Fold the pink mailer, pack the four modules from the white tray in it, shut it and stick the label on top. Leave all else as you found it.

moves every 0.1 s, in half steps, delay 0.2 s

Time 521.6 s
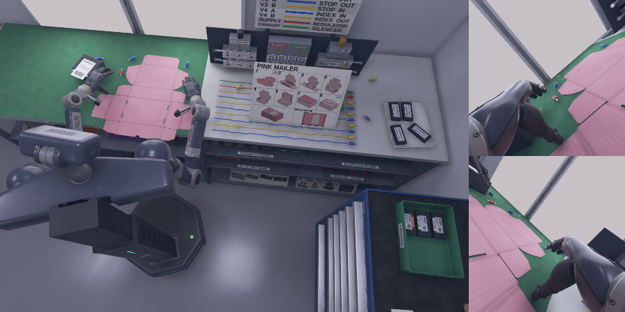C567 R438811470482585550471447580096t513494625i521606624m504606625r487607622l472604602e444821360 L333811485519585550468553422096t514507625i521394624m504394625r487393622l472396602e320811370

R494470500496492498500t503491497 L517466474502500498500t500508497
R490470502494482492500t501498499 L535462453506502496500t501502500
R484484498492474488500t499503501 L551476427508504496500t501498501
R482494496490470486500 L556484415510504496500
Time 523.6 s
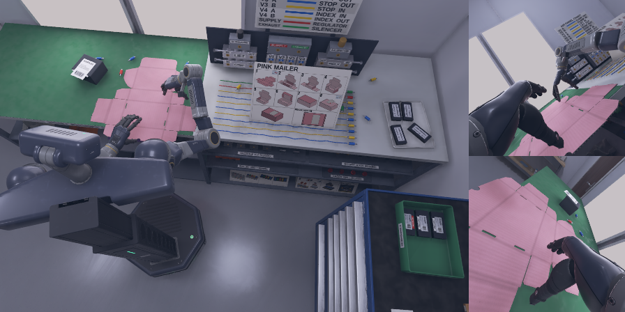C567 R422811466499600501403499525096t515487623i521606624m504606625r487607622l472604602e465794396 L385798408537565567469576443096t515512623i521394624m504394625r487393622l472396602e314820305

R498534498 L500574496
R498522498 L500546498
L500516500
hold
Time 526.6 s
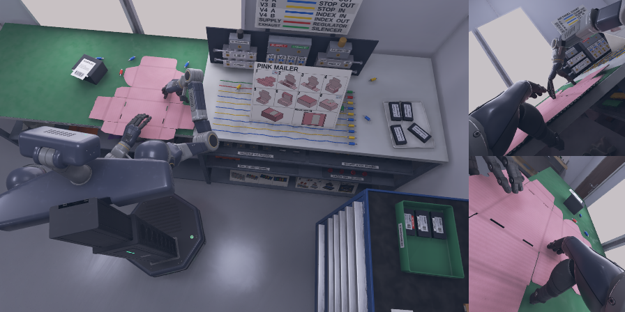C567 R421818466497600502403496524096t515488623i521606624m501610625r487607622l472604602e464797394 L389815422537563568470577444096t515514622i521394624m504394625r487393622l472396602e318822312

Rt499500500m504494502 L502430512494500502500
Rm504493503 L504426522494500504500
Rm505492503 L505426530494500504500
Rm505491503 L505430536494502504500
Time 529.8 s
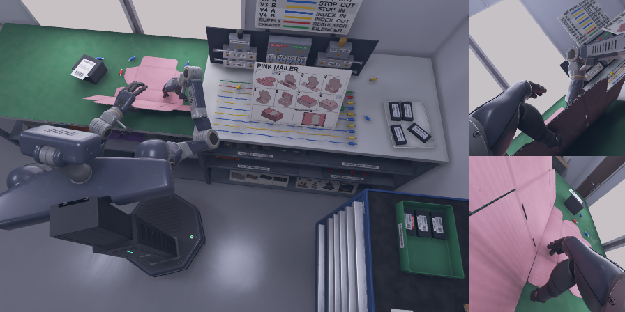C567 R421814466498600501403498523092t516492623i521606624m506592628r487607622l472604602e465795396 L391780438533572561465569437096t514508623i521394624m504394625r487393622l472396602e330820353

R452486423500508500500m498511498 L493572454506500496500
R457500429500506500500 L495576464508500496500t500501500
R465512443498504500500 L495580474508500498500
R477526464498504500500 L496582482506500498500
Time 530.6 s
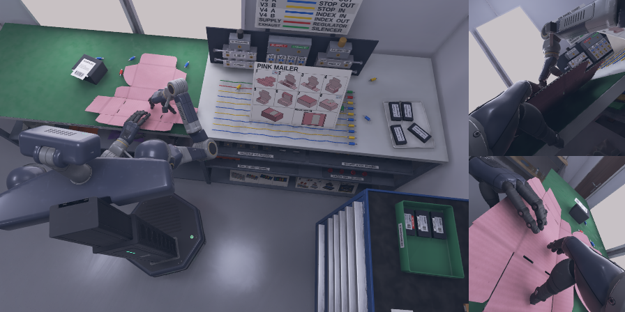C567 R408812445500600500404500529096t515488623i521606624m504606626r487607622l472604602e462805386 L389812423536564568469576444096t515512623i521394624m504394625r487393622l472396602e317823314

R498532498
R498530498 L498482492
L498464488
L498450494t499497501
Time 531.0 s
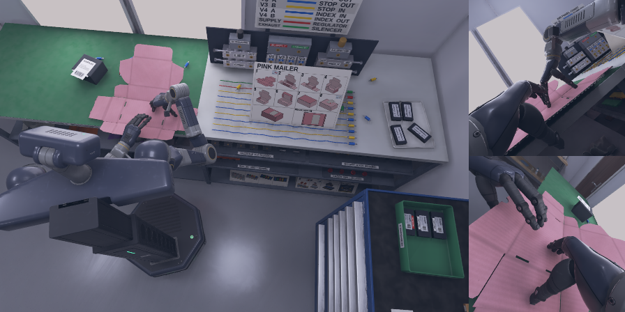C567 R408818445499600501404498529096t515488623i521606624m504606625r487607622l472604602e461807382 L389815421536564568469577444096t515514622i521394624m504394625r487393622l472396602e317822312

L500444506
R500520500 L502446518t499495502
Rm501500502 L505450526500502500500t499493502
L505456536
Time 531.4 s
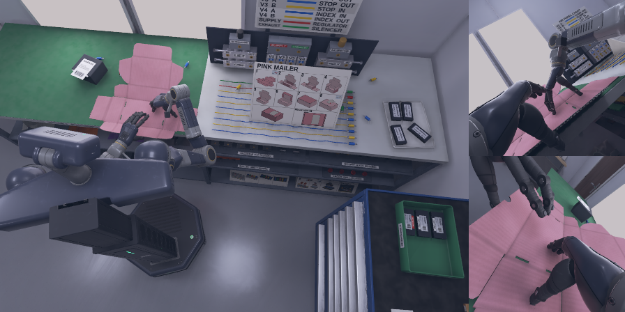C567 R408818445498600502405497530096t515487623i521606624m504606624r487607622l472604602e461808381 L388806420536564568469577444096t516516622i521394624m504394625r487393622l472396602e317822314

L503466544t498493502
L503478552t498493502
L503488556
Rm500500502 L503502558t497490503
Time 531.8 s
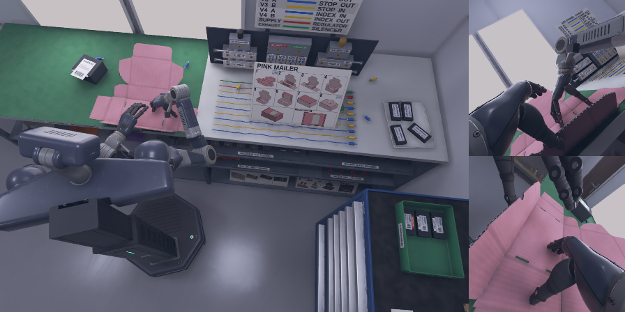C567 R408818445498600502405497530096t515487623i521606624m504606625r487607622l472604602e461808381 L390797427537564567469577444096t516515622i521394624m504394625r487393622l472396602e321824325

Rt500502500 L503514556t496490503
L503526552
L503534548t495491502
Rt500502501 L501528532t495491502
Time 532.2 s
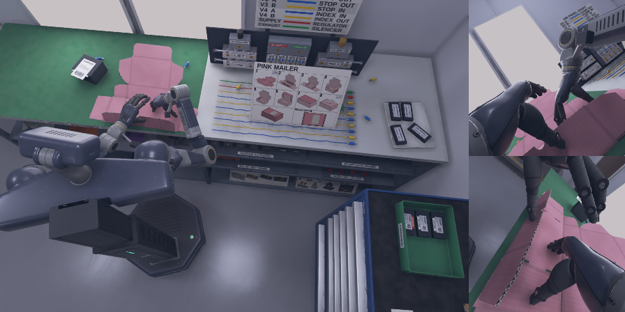C567 R408818445498600502405497530096t515487623i521606624m504606625r487607622l472604602e461808381 L391796438537564567469576444096t517514623i521394624m504394625r487393622l472396602e324824336

Rm501500502
L496508500t495489503
L496496486t494490502
Rt501501500m502499502 L495486472
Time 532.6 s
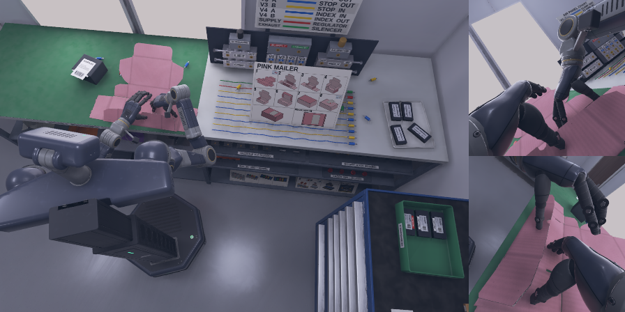C567 R408818445498600502405497530096t515488623i521606624m503607625r487607622l472604602e461808381 L392799443537565567469576443096t517514623i521394624m504394625r487393622l472396602e325823339

R498518498 L495484462
R498490498 L493490458t498498500
R500454498 L493496456500500500500t499500500
R516432500498500498500m501499500 L495504464490496504500t501502499
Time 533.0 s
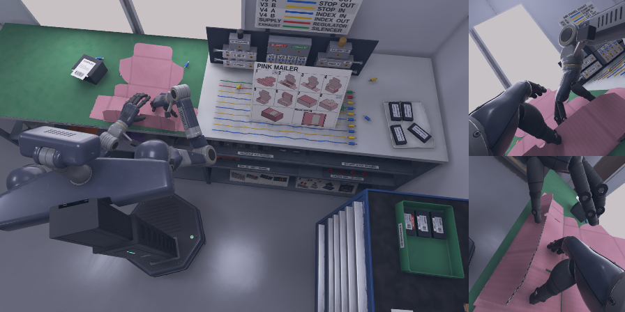C567 R408818445497600502405497530096t516488623i521606624m504607626r487607622l472604602e461808381 L391796437537564567469576444096t512506624i521394624m504394625r487393622l472396602e324824335

R538436497502504502500t499499500m499500498 L500508476478492508500t502503499
R564458499502508506500 L500510484470490511500t503504499
R582478502502510508500 L500514488468490511500t502505499
R592488504504510510500e527498469 L498514490468490511500t502504500
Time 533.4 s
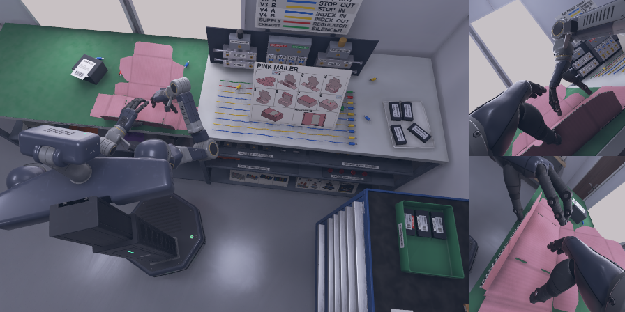C567 R412807445498600501405498531096t516489623i521606624m505606627r487607622l472604602e464803386 L389797431533570563469571437096t512507624i521394624m504394625r487393622l472396602e323824332

R592490504504510510500 L496514490468490513500t501503500
R590492508504510510500 L496514490468490513500
R586498514504512510500 L498514490468490511500
R581508528506514512500 L498514490468490511500
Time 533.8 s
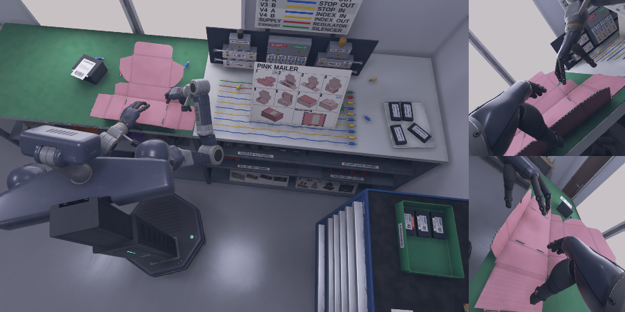C567 R431803446491600504408490538096t515488623i521606624m504606625r487607622l472604602e470803380 L389800428522586546469551420096t515512623i521394624m504394625r487393622l472396602e328823343

R573516545508516514500 L496514490468490513500
R567524553508516516500 L496514490468490513500
R563526555510516516500e506490504 L498514492468490511500
R541518537508512510500 L498514492468490511500
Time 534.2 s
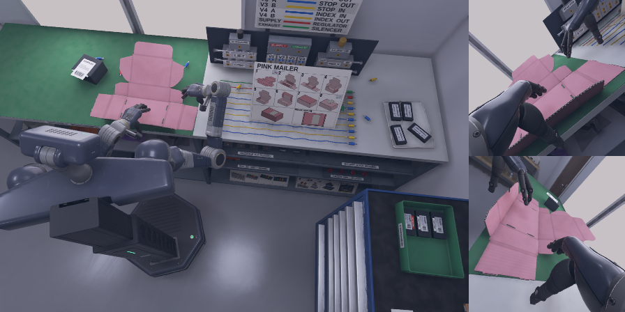C567 R449805453482598510414479546096t515488623i521606624m504606625r487607622l472604602e472802377 L388804425511596526472528408096t515512623i521394624m504394625r487393622l472396602e334819353

R516506512 L496516490468490513500
L496524490474492511500
L496534494482494506500
L498542496490496502500
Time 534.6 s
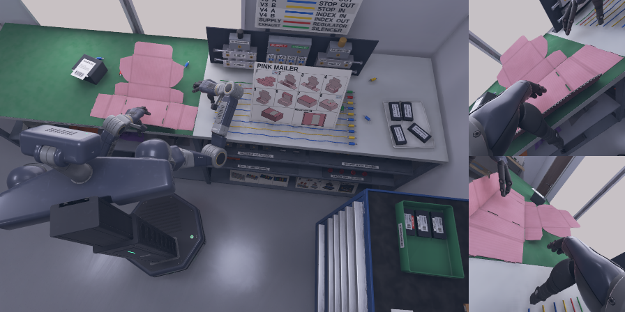C567 R458809462475595516420470552096t515488623i521606624m504606625r487607622l472604602e473801378 L388808423501600502478502402096t515512623i521394624m504394625r487393622l472396602e340814362

L498546496
L498542498
L498536498
L498536496
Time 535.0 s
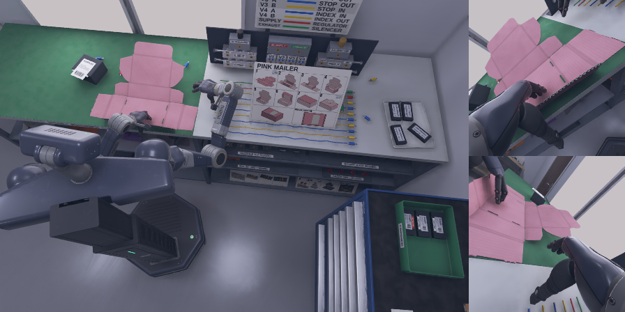C567 R458809461475596516420471552096t515488623i521606624m504606625r487607622l472604602e473801378 L387816422499600493481493402096t515512623i521394624m504394625r487393622l472396602e339815360

hold
Lm500498503
Lm501498503
hold
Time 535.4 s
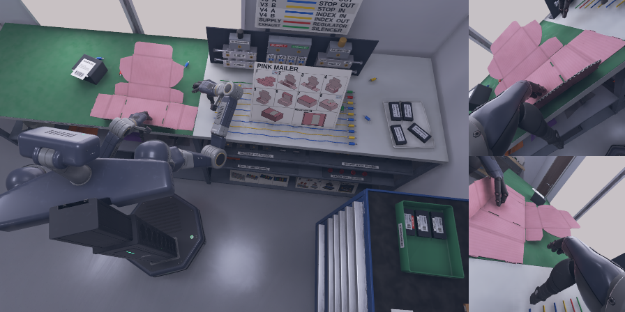C567 R458809461475596516420470552096t515488623i521606624m504606625r487607622l472604602e472801378 L387818422500600499482499402096t515512623i521394624m504395623r487393622l472396602e338816358

Lm501497503
R498500502 Lm501496503
R498500504
Lm501495503
hold
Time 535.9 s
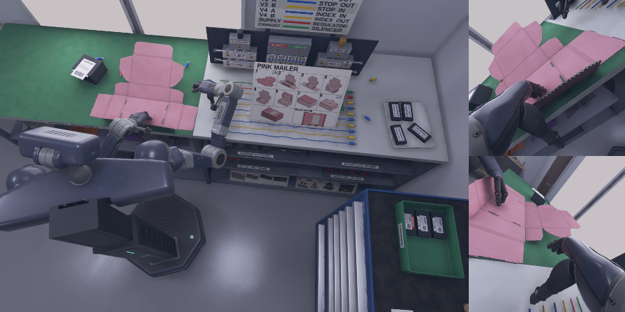C567 R458809461475596516420471552096t515488623i521606624m504606625r487607622l472604602e472801378 L387817422500600500482500402096t515512623i521394624m504396624r487393622l472396602e337816357

Lm501494503
hold
Rt503501500i500501499
Rt527518502i501506497m500506499r500502499 Lm502493501
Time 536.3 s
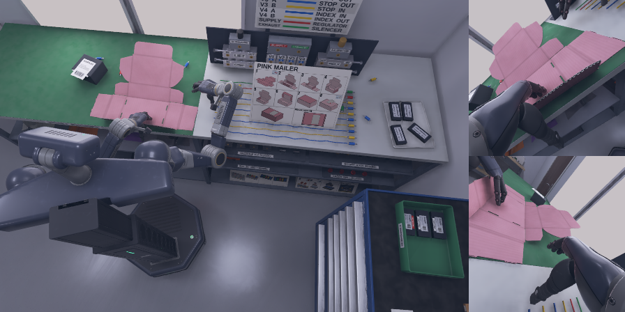C567 R458809461475596516420470552096t515488623i521606624m504606625r487607622l472604602e472801378 L387817422500600501482501402096t515512623i521394624m504396626r487393622l472396602e337816357

Rt554548492i503523488m500520496r499511496l498503498 Lm502493500
Rt557576473i504530481m500531490r497525488l495507495 Lm502492500
Rt527590455i504527479m501537481r496529483l491514488 Lm502492499
Rt491574457i503515486m501523485l490515486
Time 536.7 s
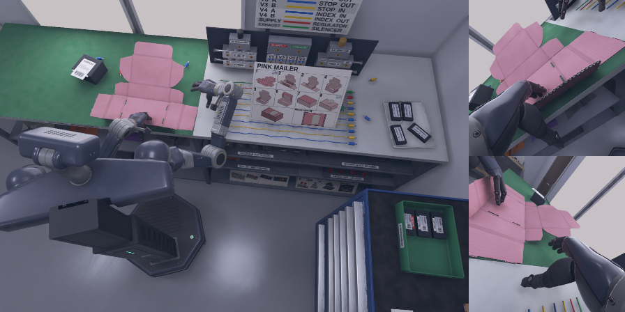C567 R458809461475596516420471552089t555515623i523619618m504619623r487613619l471605602e472801378 L387817422500600501482501402096t515512623i521394624m504395627r487393622l472396602e337816357

Rt478544473r498510492l493513488 Lm502492499
Rt482518490i501505495m500507493r499508492l496506493
Rr499507493l498504496 Lm501492500
R498516510t496502500r499505495l499501499 Lm501491500
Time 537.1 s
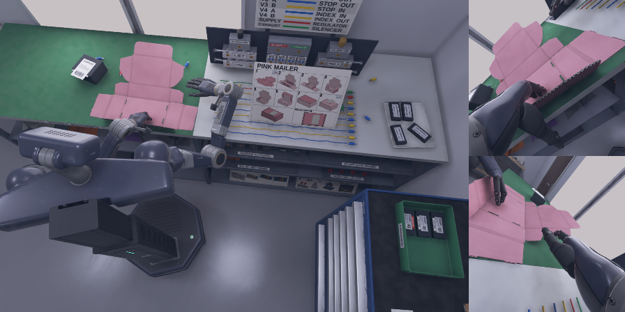C567 R458809461475596516420471552029t561600576i526640600m505648607r483639604l462619590e472801378 L387817422500600500482500402096t515512623i521394624m504395625r487393622l472396602e337816357

R497548530500504502500i500501499l499503497
R495574544500506502500l500500499
R493582548500506502500t499501499
R485576546500506502500
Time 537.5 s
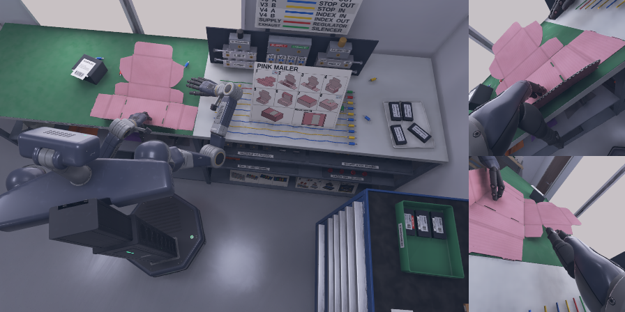C567 R457815465475595517421470553030t556603575i527643597m504653602r482645597l460621588e471801379 L387817422500600500482500402096t515512623i521394624m504394625r487393622l472396602e337816357

R471562541502502504500l499504495 Lm502491501
R455544535504498504500
R441528529504496502500
R430516523502494502500
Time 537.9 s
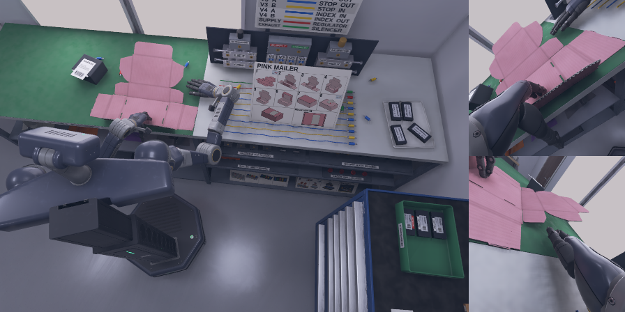C567 R453830474473594518423467554029t555604574i527644597m504653602r482645598l461619590e467803382 L387817422500600500482500402096t515512623i521394624m504394625r487393622l472396602e337816357

R422508520500494500500e484506510
R420504520500494500500 Lm502490500
R418502518500494500500
R418502518500494500500
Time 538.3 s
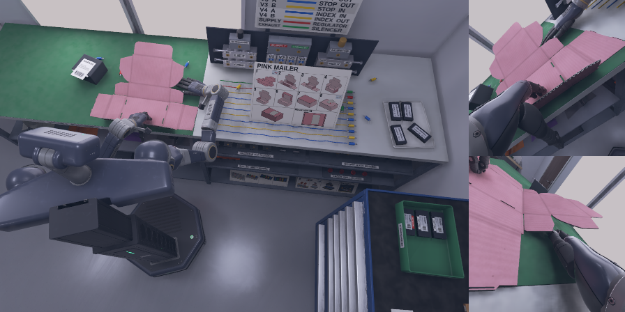C567 R437833479471594518421466551029t555604574i527644597m504653602r482645598l461620589e462805385 L387817422500600501482501402096t515512623i521394624m504394626r487393622l472396602e337816357

R418502518500494500500
R430494513502494500500t500499501 Lm501489499
R456478499500492500500
R480466484500494500500 Lm501493500
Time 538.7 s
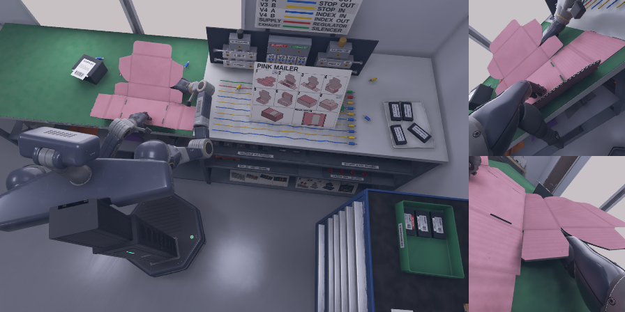C567 R420833482471594516418466547029t555604574i527644597m504653602r482645598l461620589e457805389 L387817422500600500482500402096t515512623i521394624m505391625r487393622l472396602e338816357

R489464474
R493468464t501500500 Lm501494500
R493474460e507514470 Lm501495501
R491482454t500501499
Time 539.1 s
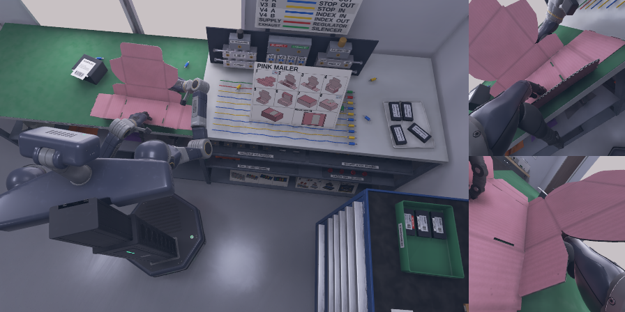C567 R415826478470594516417466544030t555604575i527644597m504653602r482645598l461620589e456806389 L387817422500600500482500402096t515512623i521394624m504391625r487393622l472396602e337817357

R491492452t501500499 Lm501496501
R491502452500498500500
R491510454 Lm501496501
R491520454t504499500 Lm501497501
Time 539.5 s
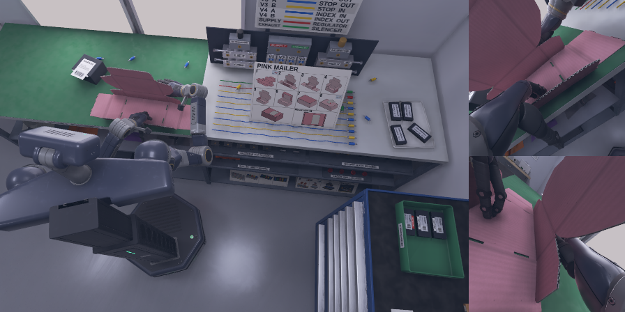C567 R414823468470594515417466544029t554605574i527644597m504653602r482645598l461620588e457810382 L387817422500600500482500402096t515512623i521394624m504391625r487393622l472396602e337816357

R493530456 Lm500497501
R493528468t505498500 Lm500500502
R496518484t504498500 Lm500501502
R498510498t508497501 Lm500502502
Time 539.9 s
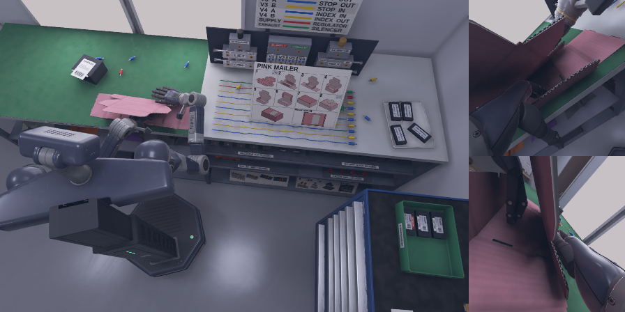C567 R412826459469594515417466545027t550607573i527644597m504653602r482645598l461620588e453815373 L387818422500600500482500402096t515512623i521394624m504389624r487393622l472396602e337816357

R500496518 Lm500503502
R505484538t509496502
R507480552t508496502 Lm500505502
R509486558t506496501 Lm500506503
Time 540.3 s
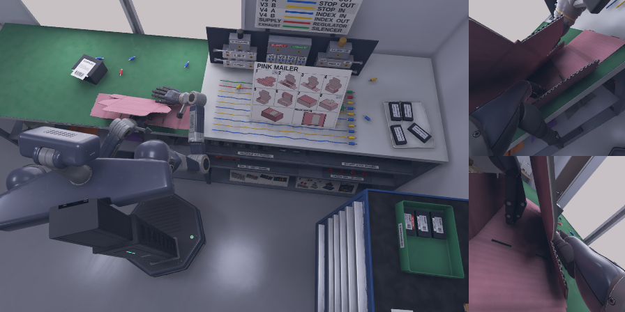C567 R412825461469594514417466544028t554605573i527644597m504653602r482645598l461620588e453815374 L388818422500600501482501402096t515512623i521394624m504389624r487393622l472396602e337816357

R509498560 Lm500507503
R507506554e511474538 Lm500507503
R507512540t499500500e509480526 Lm500508503
R505514528t499501500 Lm501508504
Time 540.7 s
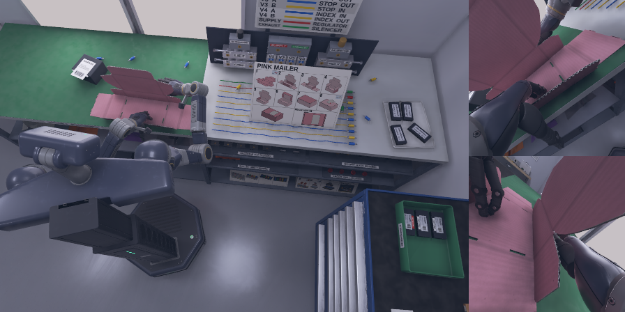C567 R414823473470594515417466544032t560601575i527644597m504653602r482645598l460621588e457809384 L388818423500600500482500402096t515512623i521394624m504390624r487393622l472396602e337816357

R502514520t495502500 Lm501509504
R502514516t499501500 Lm501509504
R502512512t498502500 Lm500510504
R512510508t499501500 Lm500511504
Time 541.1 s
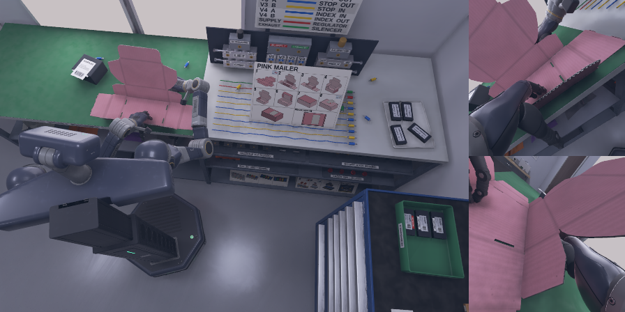C567 R415826479470594515417466544031t558602575i527644597m504653602r482645598l460621588e457805389 L387818423500600500482500402096t515512623i521394624m504390624r487393622l472396602e337816357

R542504499t498501500
R570500493t498501500 Lm500512504
R578498488
R578496488 Lm500512503
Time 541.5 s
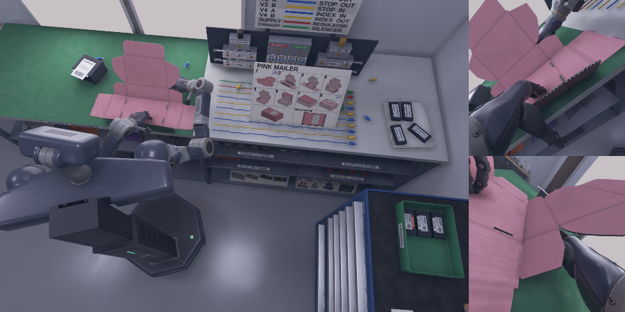C567 R422828480470594515417466544030t556604575i527644597m504653602r482645598l460621588e458804390 L388817423500600501482501402096t515512623i521394624m504391625r487393622l472396602e337816357

R578496488498500498500t501500500 Lm500513503
R578498488
R576498489t499500500e530478497
R564498491500500498500t497501500 Lm500513503
